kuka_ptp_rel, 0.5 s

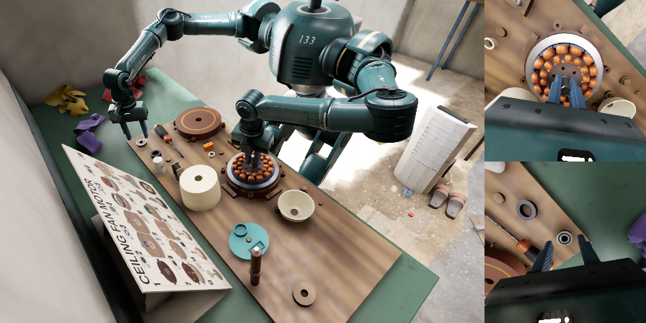R joints 97 33 -113 64 -76 75 -31, 586 -259 884, 0 1 -100, 86 -51 0, 47. L joints 103 38 -109 115 -80 76 -82, 381 123 908, -8 -3 -100, -41 91 1, 15. Torso joints 360. Base. Camera 775 545 1485, -45 -54 -71, -76 65 -1

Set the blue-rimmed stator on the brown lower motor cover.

L: PTP_REL {A1 -1.41, A2 -0.20, A3 -0.74, A4 -0.24, A5 -1.61, A6 -1.07, A7 0.15}
L: GRIP(6.3)
